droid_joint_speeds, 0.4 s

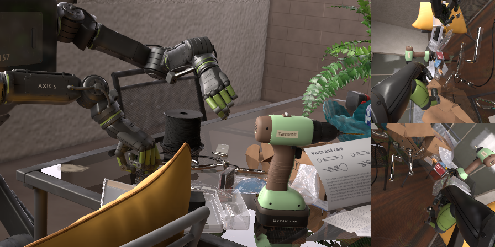R joints 74 26 -87 90 48 -55 47, 552 -24 15, 5 3 -100, 89 45 5, 4, tips 17 33 106, 18 61 108, 6 43 74, -10 40 66, -21 39 60. L joints 55 47 -45 94 59 -56 -39, 610 249 119, 56 24 -80, -47 88 -6, 13, tips 17 -27 106, 17 -67 107, 7 -43 74, -10 -40 66, -21 -40 59. Torso joints 267. Camera 1436 -1062 481, -57 78 -24, 80 60 7

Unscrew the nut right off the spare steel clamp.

[-0.11, -0.58, 0.12, -0.26, -0.58, -1.48, 1.81, 0.96, 0.000, 0.000, 0.000, 0.000, 0.000, 0.000, 0.000, 0.000, 0.000, 0.000, 0.000, 0.000, 0.000, 0.000, 0.000, 0.00, 0.00, 0.00, 0.00, 0.00, 0.00, 0.00, 0.86, 0.000, 0.000, 0.000, 0.000, 0.000, 0.000, 0.000, 0.000, 0.000, 0.000, 0.000, 0.000, 0.000, 0.000, 0.000, -0.001]
